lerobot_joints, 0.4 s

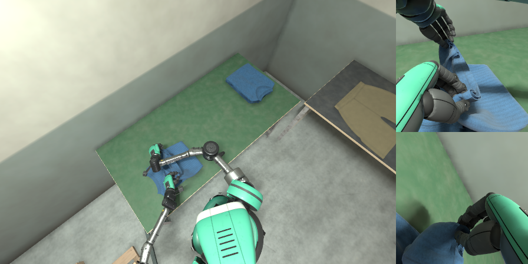R joints 93 30 -80 81 34 -100 54, 643 -213 165, -7 -45 -89, 95 -31 9, 0, tips 14 44 123, 20 57 125, 5 56 125, -12 51 122, -28 53 109. L joints 98 32 -94 117 47 -40 95, 450 -136 164, -11 -60 -79, -93 35 -14, 0, tips 15 -43 123, 21 -57 126, 3 -55 125, -13 -51 121, -27 -53 109. Torso joints 211. Base. Camera 174 -9 1366, 24 -34 -91, -87 -50 -4
{"right_j1.pos": 93.4, "right_j2.pos": 29.5, "right_j3.pos": -79.7, "right_j4.pos": 81.4, "right_j5.pos": 34.3, "right_j6.pos": -100.2, "right_j7.pos": 53.7, "right_grip.pos": 0, "right_thumb_x.pos": 14.3, "right_thumb_y.pos": 43.6, "right_thumb_z.pos": 122.5, "right_index_x.pos": 19.9, "right_index_y.pos": 57.2, "right_index_z.pos": 125.5, "right_middle_x.pos": 4.6, "right_middle_y.pos": 55.7, "right_middle_z.pos": 124.8, "right_ring_x.pos": -12.1, "right_ring_y.pos": 51.0, "right_ring_z.pos": 122.0, "right_little_x.pos": -27.6, "right_little_y.pos": 52.9, "right_little_z.pos": 109.2, "left_j1.pos": 98.0, "left_j2.pos": 32.2, "left_j3.pos": -94.0, "left_j4.pos": 116.9, "left_j5.pos": 47.4, "left_j6.pos": -40.2, "left_j7.pos": 94.7, "left_grip.pos": 0, "left_thumb_x.pos": 15.2, "left_thumb_y.pos": -43.2, "left_thumb_z.pos": 122.6, "left_index_x.pos": 21.2, "left_index_y.pos": -57.2, "left_index_z.pos": 125.5, "left_middle_x.pos": 3.4, "left_middle_y.pos": -55.0, "left_middle_z.pos": 124.7, "left_ring_x.pos": -12.6, "left_ring_y.pos": -50.8, "left_ring_z.pos": 121.2, "left_little_x.pos": -27.2, "left_little_y.pos": -52.8, "left_little_z.pos": 109.5, "t1.pos": 210.9, "forward.pos": 0.0, "left.pos": 0.0, "turn_left.pos": 0.0}

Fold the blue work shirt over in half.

{"right_j1.pos": 93.4, "right_j2.pos": 29.4, "right_j3.pos": -79.7, "right_j4.pos": 81.3, "right_j5.pos": 34.3, "right_j6.pos": -100.1, "right_j7.pos": 53.7, "right_grip.pos": 0, "right_thumb_x.pos": 17.8, "right_thumb_y.pos": 63.4, "right_thumb_z.pos": 113.5, "right_index_x.pos": 19.6, "right_index_y.pos": 41.9, "right_index_z.pos": 119.4, "right_middle_x.pos": 4.3, "right_middle_y.pos": 50.1, "right_middle_z.pos": 122.4, "right_ring_x.pos": -12.1, "right_ring_y.pos": 50.9, "right_ring_z.pos": 122.0, "right_little_x.pos": -27.5, "right_little_y.pos": 52.9, "right_little_z.pos": 109.2, "left_j1.pos": 97.4, "left_j2.pos": 32.7, "left_j3.pos": -93.9, "left_j4.pos": 117.3, "left_j5.pos": 46.3, "left_j6.pos": -39.9, "left_j7.pos": 95.0, "left_grip.pos": 1, "left_thumb_x.pos": 18.0, "left_thumb_y.pos": -63.0, "left_thumb_z.pos": 113.5, "left_index_x.pos": 19.6, "left_index_y.pos": -42.2, "left_index_z.pos": 119.5, "left_middle_x.pos": 4.1, "left_middle_y.pos": -48.8, "left_middle_z.pos": 121.8, "left_ring_x.pos": -12.6, "left_ring_y.pos": -50.7, "left_ring_z.pos": 121.1, "left_little_x.pos": -27.2, "left_little_y.pos": -52.7, "left_little_z.pos": 109.5, "t1.pos": 210.9, "forward.pos": 0.0, "left.pos": 0.0, "turn_left.pos": 0.0}
